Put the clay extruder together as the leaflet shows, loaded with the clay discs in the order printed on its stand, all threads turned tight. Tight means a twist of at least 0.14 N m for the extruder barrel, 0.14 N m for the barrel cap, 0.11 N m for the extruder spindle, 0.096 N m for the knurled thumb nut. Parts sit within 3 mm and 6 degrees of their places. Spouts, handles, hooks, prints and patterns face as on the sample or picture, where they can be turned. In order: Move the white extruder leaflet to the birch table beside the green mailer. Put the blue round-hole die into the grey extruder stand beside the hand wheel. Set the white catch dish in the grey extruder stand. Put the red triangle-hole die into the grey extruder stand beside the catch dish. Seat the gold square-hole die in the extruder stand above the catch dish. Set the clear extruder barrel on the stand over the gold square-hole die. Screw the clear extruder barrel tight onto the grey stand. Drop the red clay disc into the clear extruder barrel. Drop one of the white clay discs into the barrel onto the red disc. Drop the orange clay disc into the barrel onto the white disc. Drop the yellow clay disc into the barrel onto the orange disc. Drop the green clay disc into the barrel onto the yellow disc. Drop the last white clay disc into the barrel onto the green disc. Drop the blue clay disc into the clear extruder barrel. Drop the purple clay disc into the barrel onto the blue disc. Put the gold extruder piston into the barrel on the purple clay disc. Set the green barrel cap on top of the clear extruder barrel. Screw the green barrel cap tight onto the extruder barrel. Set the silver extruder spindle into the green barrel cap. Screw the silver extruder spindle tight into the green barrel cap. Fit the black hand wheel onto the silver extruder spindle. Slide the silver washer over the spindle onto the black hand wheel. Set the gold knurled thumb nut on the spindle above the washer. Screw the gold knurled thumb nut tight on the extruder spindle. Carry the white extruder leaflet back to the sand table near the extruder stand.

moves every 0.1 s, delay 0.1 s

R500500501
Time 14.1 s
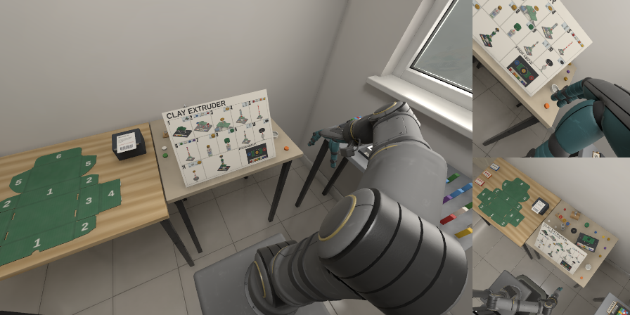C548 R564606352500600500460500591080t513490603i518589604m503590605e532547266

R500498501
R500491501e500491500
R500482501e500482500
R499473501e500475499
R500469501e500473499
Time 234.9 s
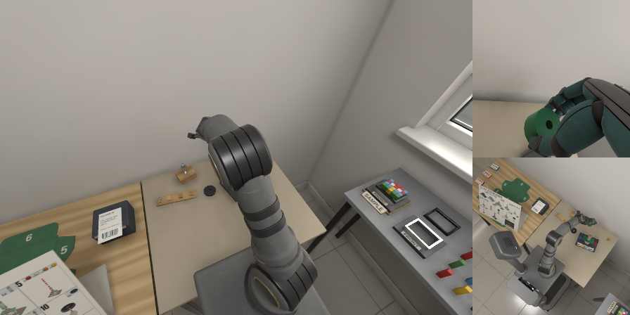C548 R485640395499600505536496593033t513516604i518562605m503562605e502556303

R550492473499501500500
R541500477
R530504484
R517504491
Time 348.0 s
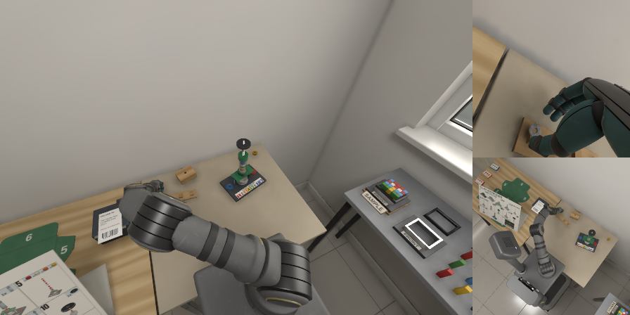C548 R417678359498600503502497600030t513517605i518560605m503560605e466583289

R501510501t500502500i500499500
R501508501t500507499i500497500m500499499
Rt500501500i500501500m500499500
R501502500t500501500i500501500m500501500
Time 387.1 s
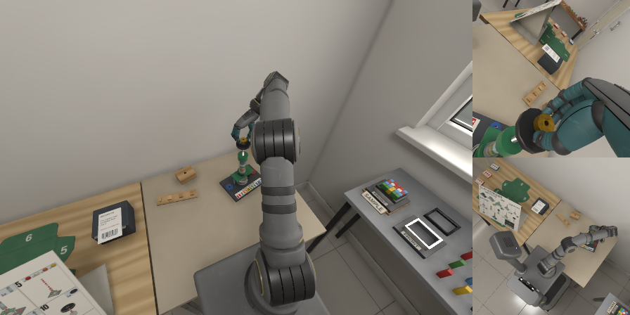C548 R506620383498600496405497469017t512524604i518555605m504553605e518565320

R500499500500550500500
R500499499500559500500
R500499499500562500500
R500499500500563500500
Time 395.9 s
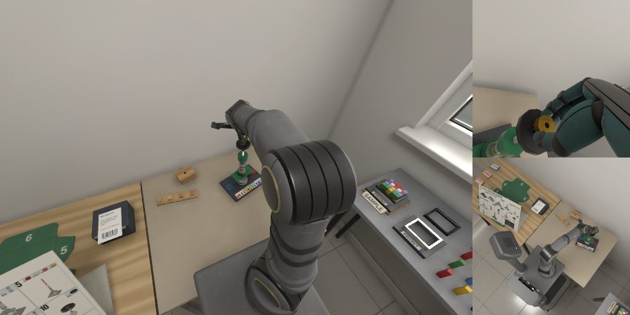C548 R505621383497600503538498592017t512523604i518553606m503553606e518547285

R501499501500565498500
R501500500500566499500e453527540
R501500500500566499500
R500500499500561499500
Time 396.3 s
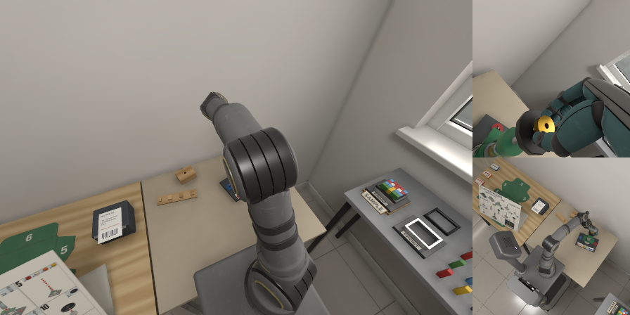C548 R506621384501600504591497541017t512522604i518552605m503552606e505553296

R500500500499551499500
R500500500499537500500
R500500500499521500500t502515496i500489496m501493497
R500500499500509500500t502513497i500490497
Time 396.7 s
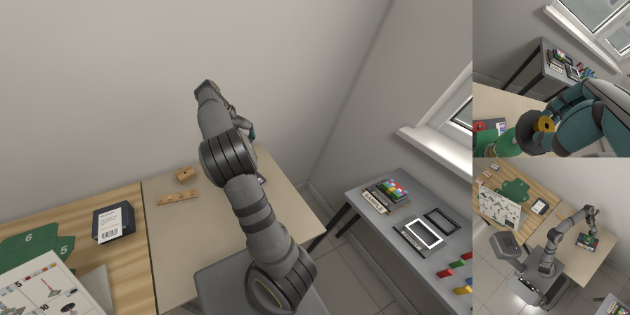C548 R506620383504600502598497479017t512522604i518552605m503552606e495564309

hold
Rt502515496m500493497
Rt502518495i499488496
Rt502516495i499489496
Rt501507499i499496499m500497499
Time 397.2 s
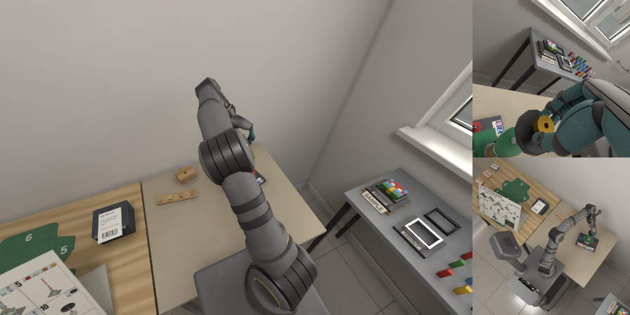C548 R506620383504600502596497472019t512521604i519552606m503553606e495565311

Rt500499500i500501500m501500500
R500500500500499500500t500498500i500501500m500501500
R500500501500498500500t500498500i500501500m500502500
R500500501500491500500t500498500i500502500m500502500
R500500501500481500500t500496500i500505500m500505500
R500499500500465500500t500496500i499509499m500507499
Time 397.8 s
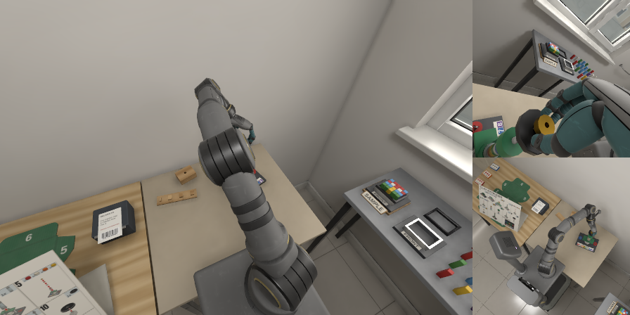C548 R506621383504600502597496477024t512519604i519555606m504556606e495565311

R501499500500450500500t501498500i499507499
R501499500500440500500i499503500
R500499500500436500500
R500500500500435500500
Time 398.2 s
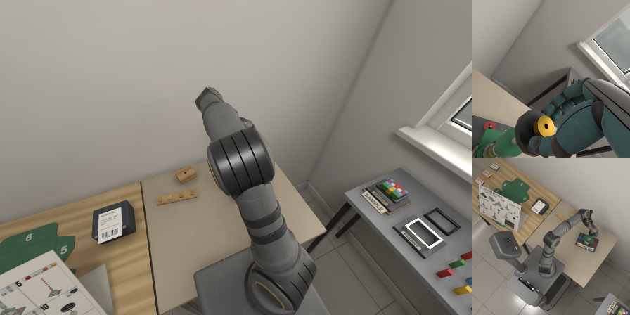C548 R506620384502600504594496534033t513516604i518562605m504562605e501555300

R499500500500435500500
R499500500500438500500
R499500499500442501500
R500500500500447501500
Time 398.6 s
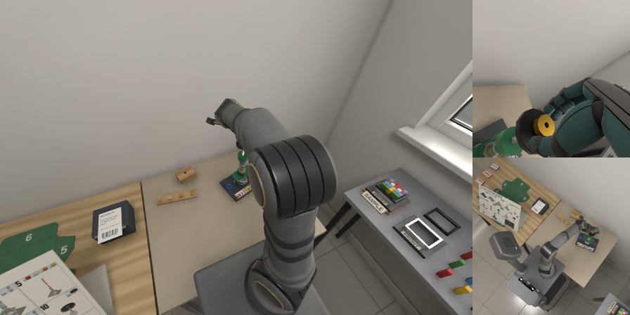C548 R506621384499600504546497589033t513516604i518562606m504562605e515548288

R501499501500453500500
R501498502501458500500
R501498502501460500500
R501499502501459500500
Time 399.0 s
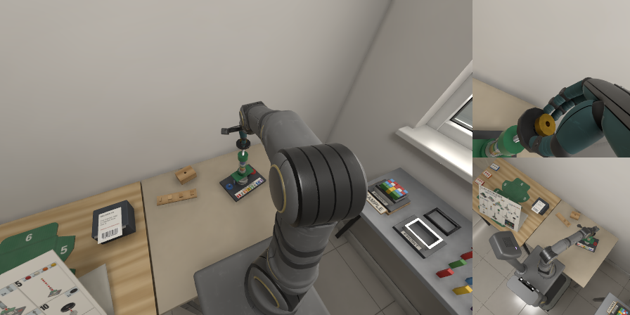C548 R505621383497600502492498600033t513516604i518562606m504562605e521547284

R501499501501457500500
R499499502501454501500
R498498502501447501500
R498499502501441501500
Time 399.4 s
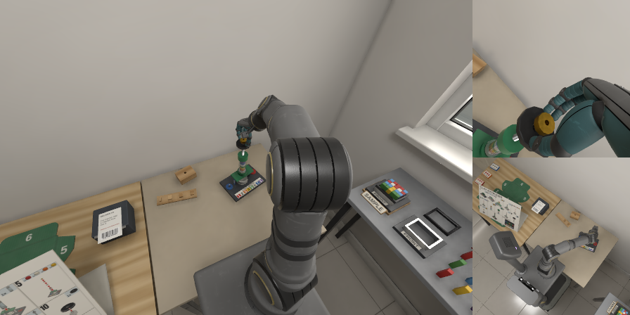C548 R506621383497600500445498584033t513516604i518562606m504562605e520548288

R499499502501436501500
R500500501500434501500
R501500500500434501500
R501500499499436501500
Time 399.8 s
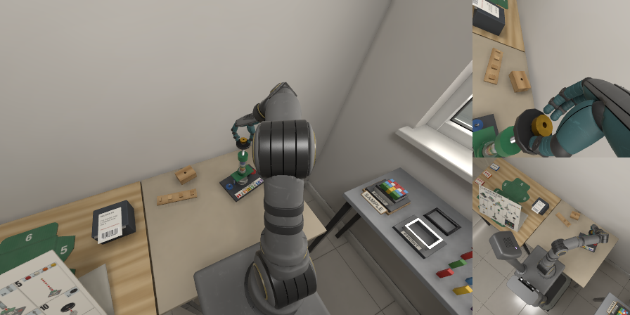C548 R505620384497600499403498525033t513516604i518562606m504562605e517554304

R501500499499445501500
R500500499499457501500
R500500499500474501500
hold
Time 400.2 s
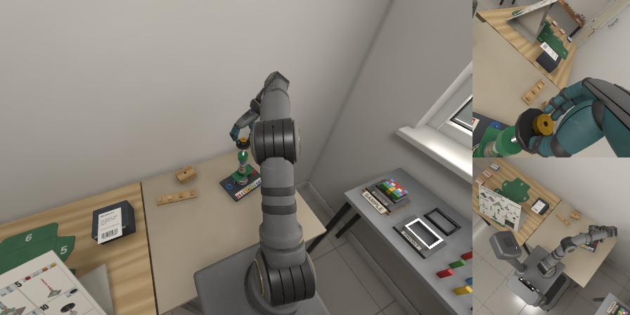C548 R506620383498600497407497464033t513516604i518562606m504562605e518565320

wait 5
R500499500
hold
hold
Rt500505500i500494500m500496500
hold
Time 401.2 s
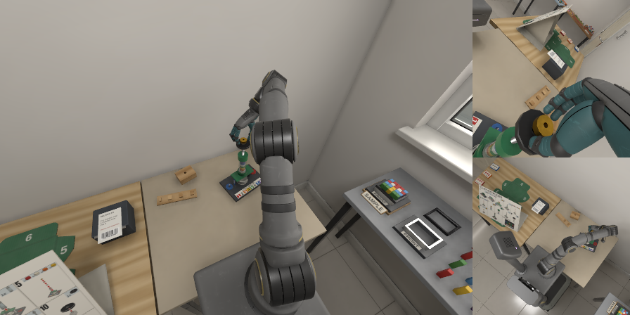C548 R506620383498600497409497459033t513516604i518562606m504562605e518566322

R500500500500501500500t500505500i500493499m500496500
Rt500504500i500493499m500496500
Rt500504500i500494500m500496500
R500499501500501500500t500499500i500501500m500496500
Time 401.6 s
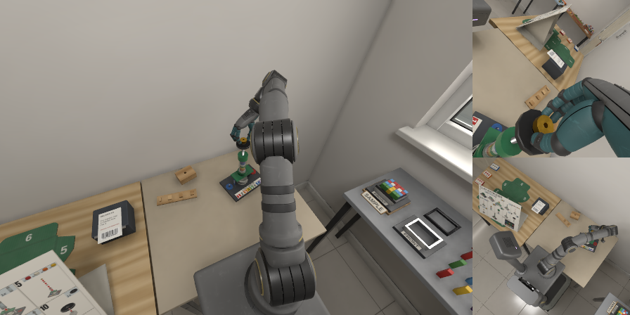C548 R506620383498600497409497459022t513521604i518555605m504557605e518566322

Ri500501500m500496500
R501500501500503500500m500495500e496499499
R501500500500510500500t500506499i500495499m500499500
R501500500500521500500t501514497i499490497m500497498
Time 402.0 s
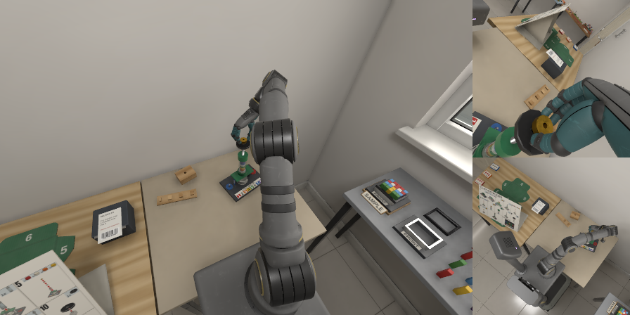C548 R506620383498600497408497460022t513520605i518555606m504553606e518566321

R500500500500537500500t502521494i499486495m500495497
R500500500500551500500t501515496i499489497
R500499500500560500500
R500499500500564500500t501515495
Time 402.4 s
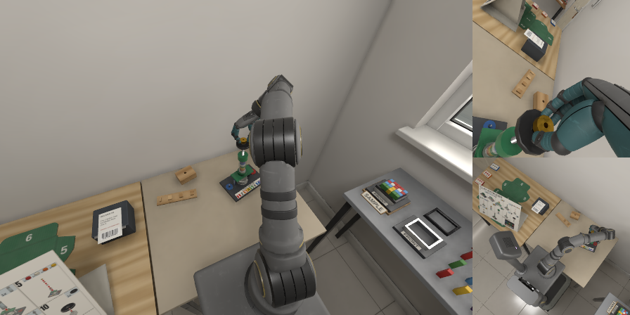C548 R505620383497600498400497496018t513523604i518553605m503553605e517559314

R500499501500565500500t502518495i499488496
R501500501500564500500t502520494i499487495m500494498
R501500500500559500500t503521493i499486495
R501500500500553500500
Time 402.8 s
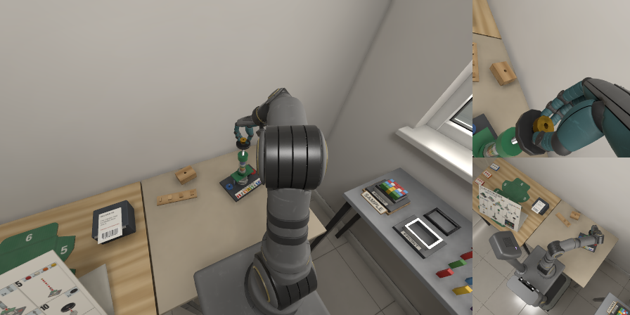C548 R505620383497600500425498566018t512523604i518553605m503553605e518550295

R501500501501548500500m501493497
R501500501501544500500
R500499501501541500500
R500499501501539500500
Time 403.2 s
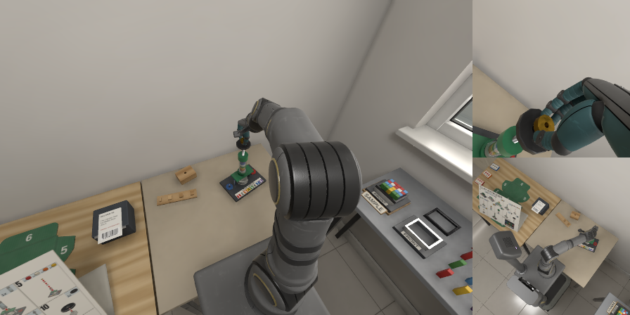C548 R506621383497600501474498597017t512524604i518553606m503554605e521547285

R500500501500542499500
R501500501500547499500
R501499502501552498500
R501499502501558498500
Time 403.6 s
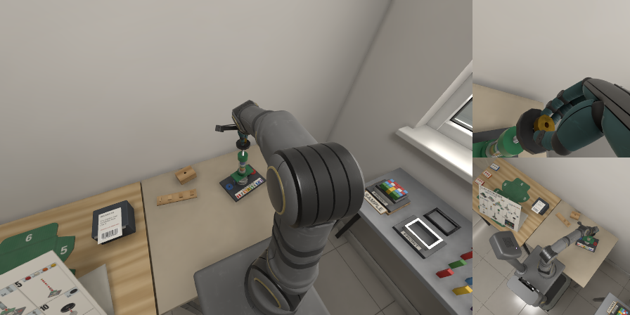C548 R505621383497600502523498597017t512524604i518553606m504554605e520547284

R501499501501563498500
R501499501500565498500e453519534
R501499501500566499500
R501499500500566499500
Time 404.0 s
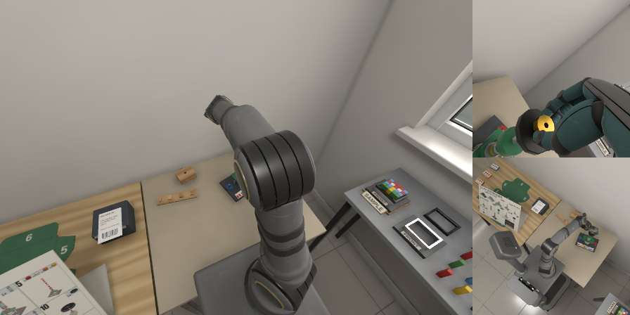C548 R506620384500600504580498560017t513524604i518553606m504554605e509550293

R501500500500561499500
R500500500499551499500
R500500500499537500500
R500500500500521500500t503518494i499486495m500493498
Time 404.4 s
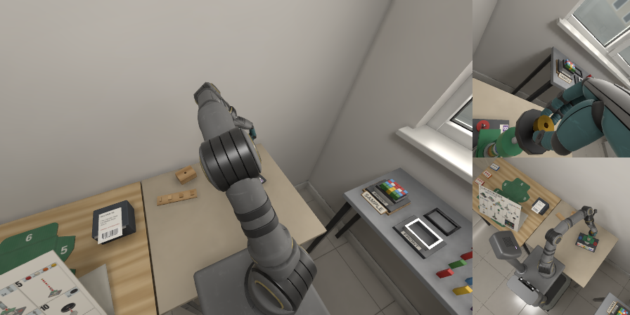C548 R506621383503600503600497492017t513524604i518553606m504554605e496561306

R500500500500509500500t502513496i499489496m500495498
hold
hold
hold
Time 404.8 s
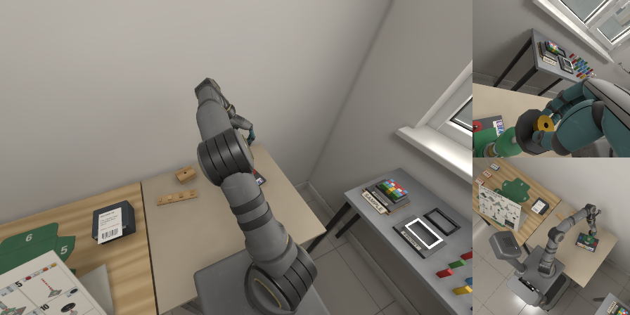C548 R506621383504600502596497473018t513523604i518553605m503554605e494565311

Rt502512497i499491497m500496499
R501499500t501505499i500496499m500498500
R501499500500499500500t500499500i500501500m500501500
R501500500500497500500t500499500
R500500500500489500500t500499500i500502500m500502500
R500500500500479500500t500498500i500502500m500502500
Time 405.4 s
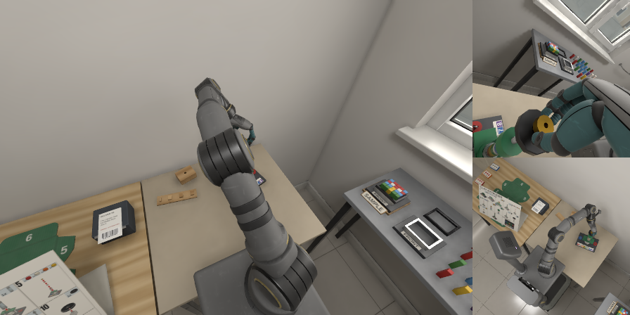C548 R506621383504600502597497475021t513521604i518555606m503555605e495565311

R500499500500462500500t500496500i500505500m500505500
R501499500500448500500t500495500i500506500m500506500
R500499500500439500500t500497500
R500500500500436500500
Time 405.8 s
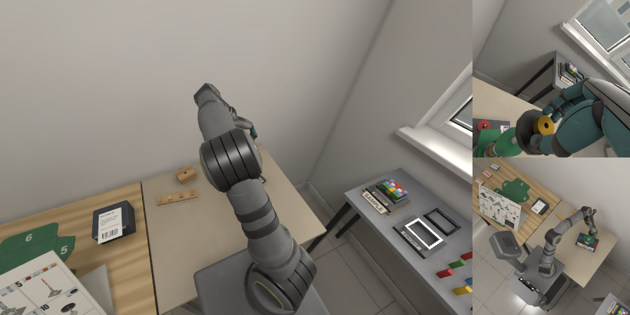C548 R506620384503600503599497512029t513518604i518560606m503560605e498558302

R499500500500435501500
R499500500500436501500i499500500
R499500500500440500500
R500500500500444500500
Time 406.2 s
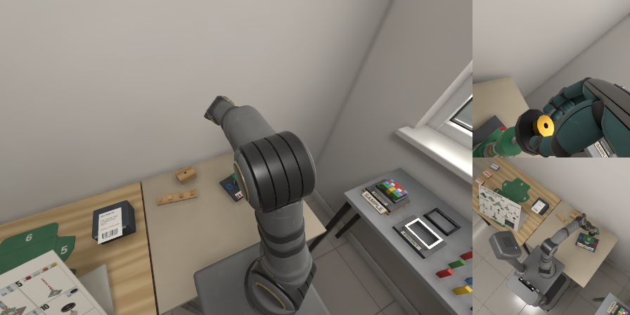C548 R506621384500600503564498577033t512517604i518562606m503562605e513549289

R500499500500449500500
R501499501501455501500
R502498501501459500500
R502499502501461500500
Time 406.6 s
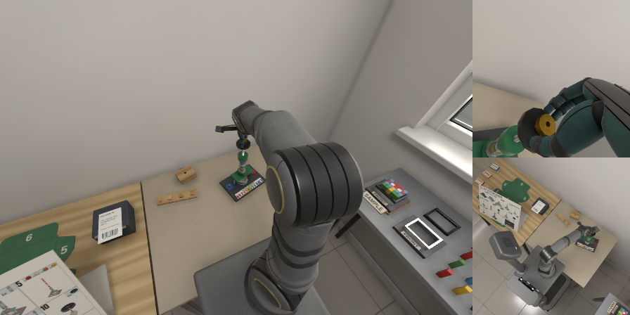C548 R505621383497600502507498600033t512516604i517562606m503562605e521547284

R501499502501458500500
R500499502501456501500
R499498502501451501500
R499498502501445501500
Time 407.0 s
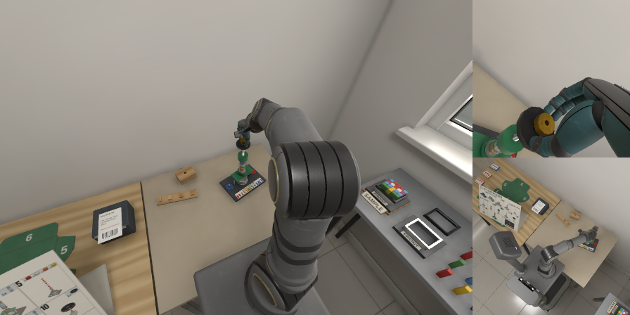C548 R506621383497600500461498592033t512516604i517562606m503562605e521547287

R498499502501439501500
R499500501501436501500
R500500501500435501500
R500500500500434501500e497535557
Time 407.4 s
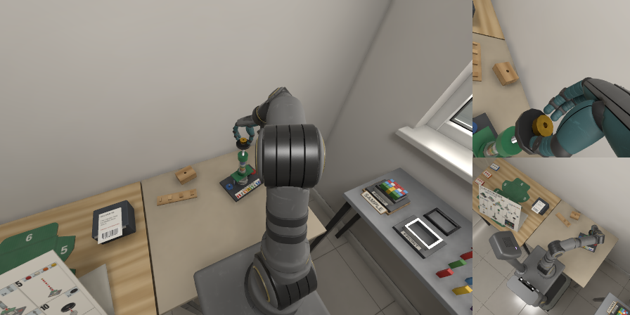C548 R506620384497600499412498548033t512516604i517562606m503562605e517552301

R500500499499437501500
R501501499499447501500
R501500499499461501500
R501500499499477501500
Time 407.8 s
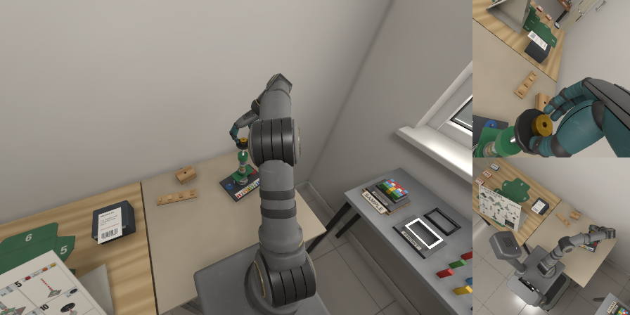C548 R506620383498600497403498477033t512516604i517562606m503562605e517563318

hold
R500499500500497500500
hold
hold
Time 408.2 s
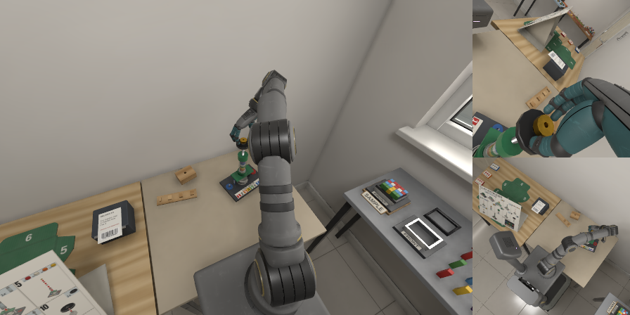C548 R506620383498600496410496458033t512516604i517562606m503562605e517567322

Rt500501500i500498500m500499500
R500500500500501500500t500505500i500494500m500495500
Ri500494500
R500500500500501500500t500504500i500494500m500495500
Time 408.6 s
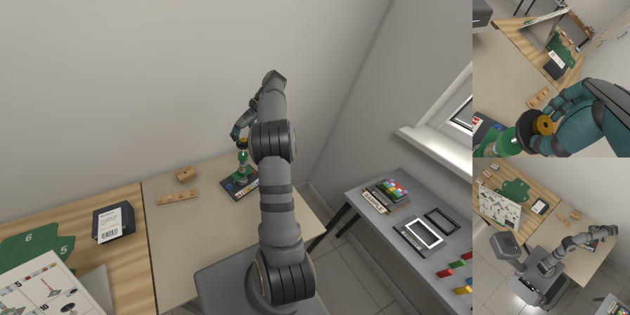C548 R506620383498600496409497458027t513519604i517558606m503559605e517567322

R500500500500501500500t500504500i500494500m500495500
Rt500504500i500498500m500495500
R500500500500502500500t500499500m500494500
R500500501500503500500t500501500i500497499m500499500
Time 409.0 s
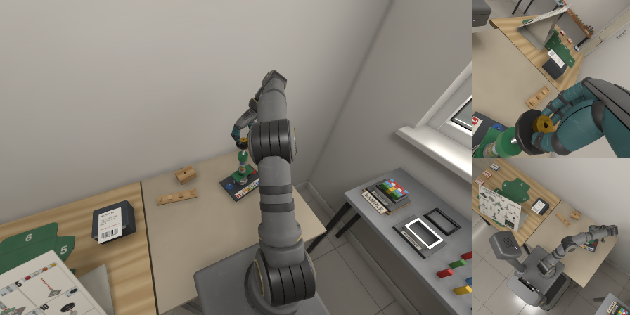C548 R506620383498600496409497459020t513521605i517555606m503554606e517567322

R500500500500510500500t501509498i500491498m501498499
R501500501500520500500t502517496i500487497m501497498
R501499500500537500500t502517495i500487496m500496498
R500499500500551500500i499487496m500495498
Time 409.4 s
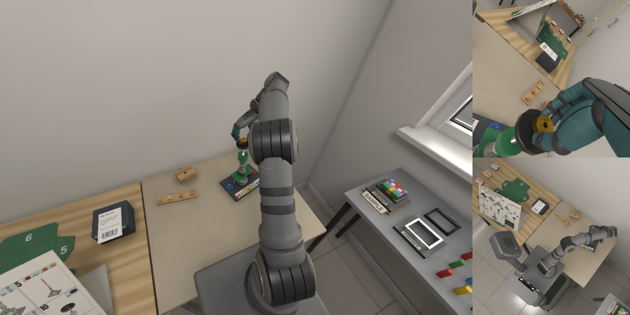C548 R506620383498600496404497473018t512523604i518554606m504553605e517565320

R500499500500560500500
R500499500500563500500
R500500500500565500500t504518494i499486495m500495498
R500500500500564500500t504521493i499485494
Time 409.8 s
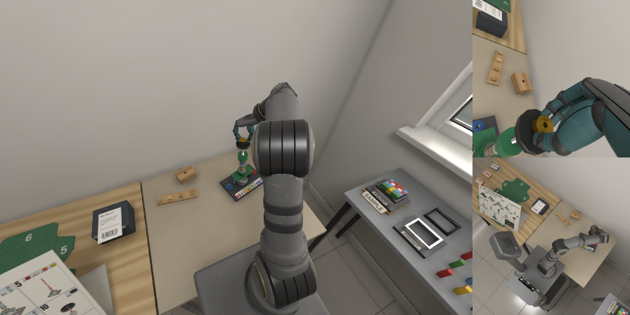C548 R505620383496600498409497541017t511523604i518553606m503552605e517554305

R501500500500560500500t505523493i498483494m500494498
R501500500500554499500
R500500500501549499500
R500500500501544499500t505521492i500482493
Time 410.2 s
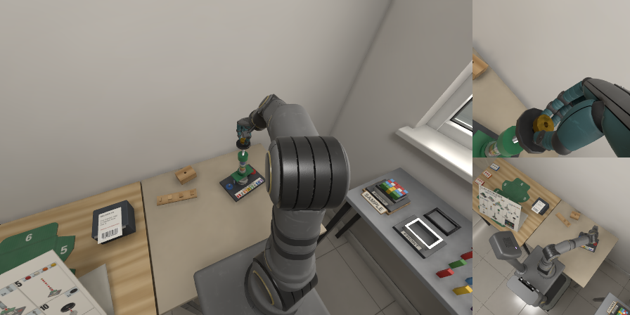C548 R506620383496600500456498590016t512524604i517554606m503552605e520548289

R499500501501540500500
R499500501501539500500
R499500501501541499500
R499499501501545499500
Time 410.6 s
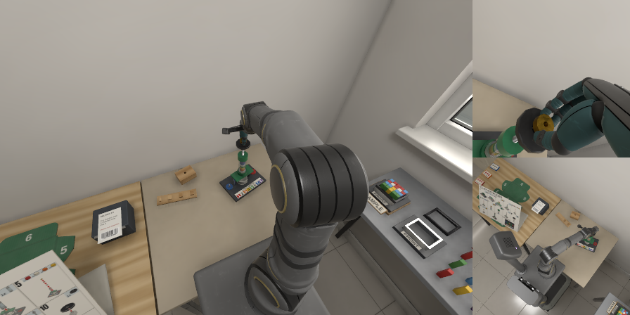C548 R506621383496600502503498600016t512524604i519554606m503552605e521547283

R500499502501551498500
R500499502500557498500e466507521
R500499502500562498500
R500499502500564498500
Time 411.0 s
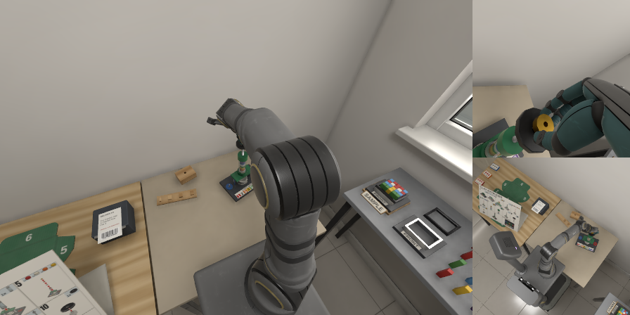C548 R506621383498600503559498581016t512524604i519554606m503552605e516548287

R500499501500565498500
R500499501500566498500
R500500501500562499500
R500500501499552499500
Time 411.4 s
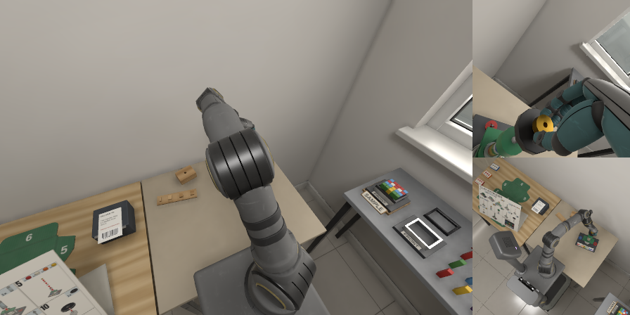C548 R506621384502600504598497518016t511523604i519553606m503552605e501555299

R500500501499538499500t506522492m501494497
hold
R500500501499510500500
R500499501499503500500
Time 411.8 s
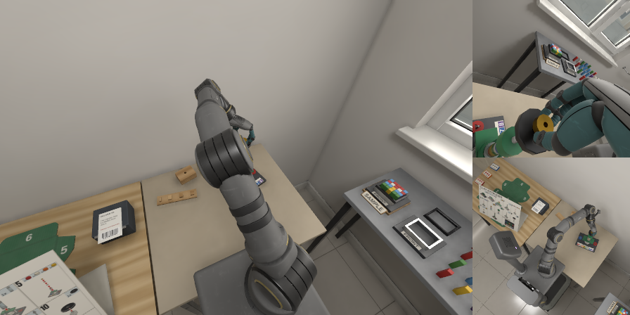C548 R506621383504600502597497477016t512523604i519553606m503552605e494564309

hold
hold
Rt506519494i498485494m500495498
R500500501500499500500t503508498i499493498m500498499
Rt500499500i500501500m500501500
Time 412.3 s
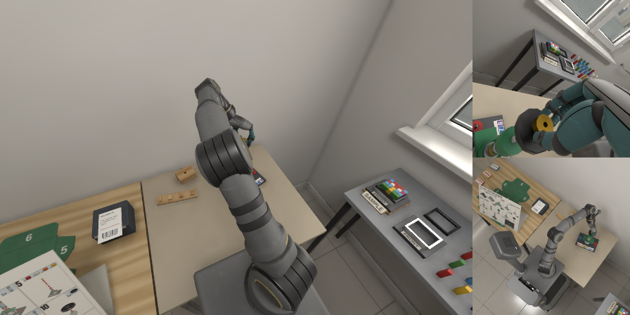C548 R506621383504600502597497475016t512523604i519553606m503552605e494565310

R501499501500497500500
R501500501499489500500t500498500i500501500m500502500
R500500501499478500500t500498500i500502500m500502500
R500499501500462499500t500496500i500504500m500505500
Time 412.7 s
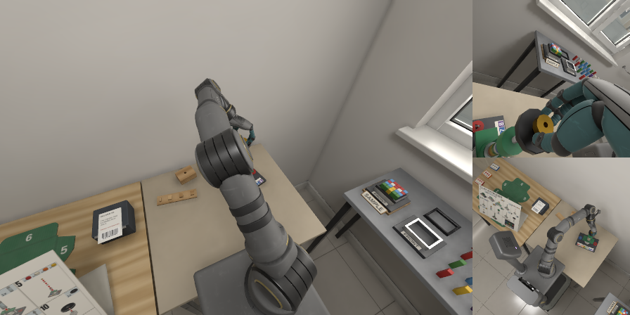C548 R506621383503600503598497479021t512521604i519556606m503554605e494564309

R500499501500448500500t501494500i500507499m501509500
R500499500500440500500t501497500i499505499
R500500499500436500500m500504500
R500500500500435500500
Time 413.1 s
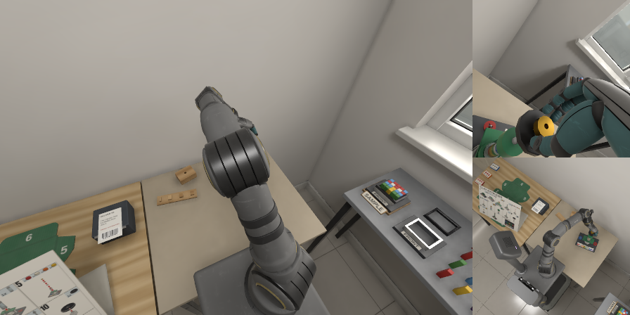C548 R506620384502600503595497531032t512516604i519561605m504562605e501555298

R499500500500436500500m500499500
R499500500500440500500
R499500500500445501500
R500500500500450501500
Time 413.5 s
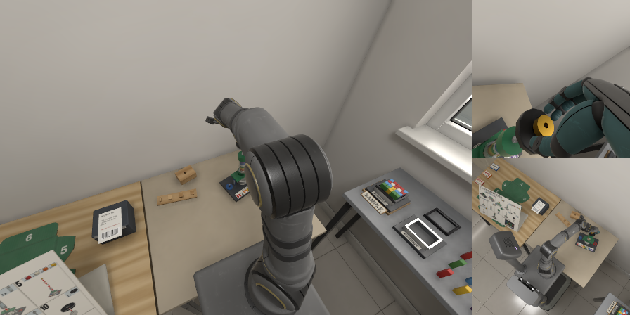C548 R506621384499600503548498588033t512517604i518562605m504562605e516548287

R501499501501455500500
R502499501501459500500
R502499502501461500500
R501499502501459500500
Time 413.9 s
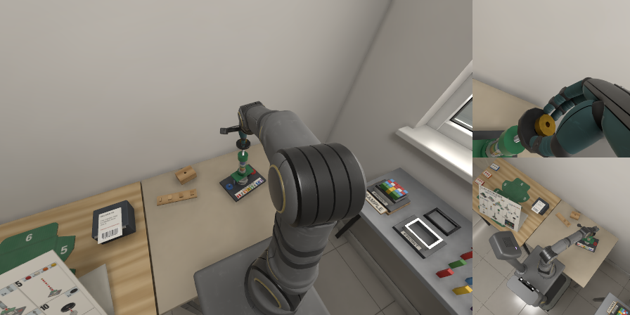C548 R505621383497600502495498600033t512517604i518562605m504562605e521547284

R500499502501456500500
R499499502501452501500
R499498502501445501500
R499499502501440502500
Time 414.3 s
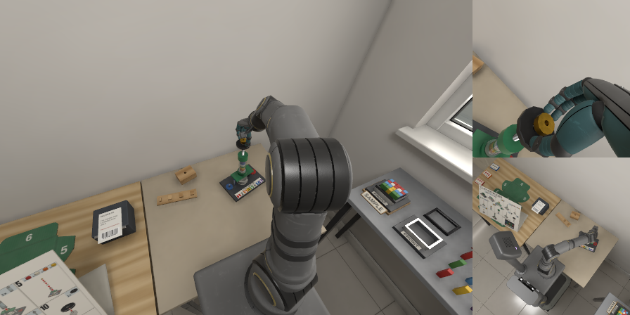C548 R506621383497600500448499586033t512517604i518562605m504562605e520548289

R499499501501436502500
R500500501500435501500
R500500500500434501500e496534556
R501501499500438501500
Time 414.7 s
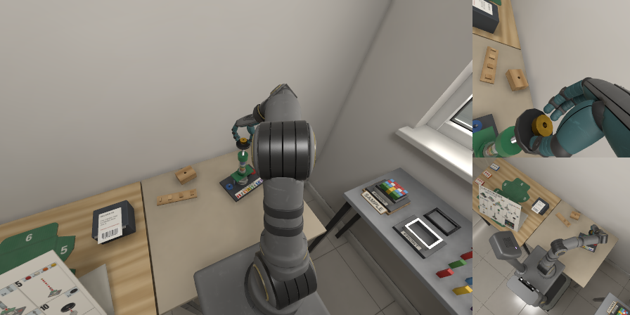C548 R505620384497600499405498530033t512517604i518562605m504562605e517554306

R500501499499448501500
R501500499499461501500
R500499500499477500500
hold
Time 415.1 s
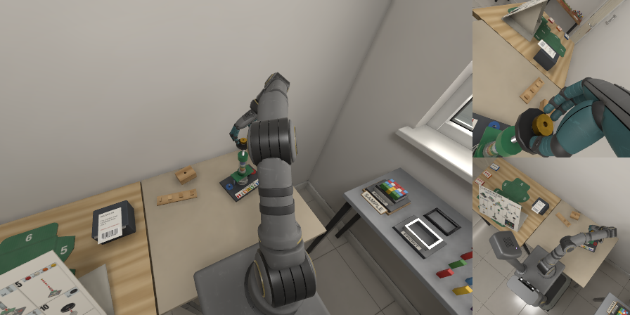C548 R506621383498600497406497467033t512517604i518562605m504562605e517565320

R500500500500497500500
hold
hold
Ri500499500m500499500
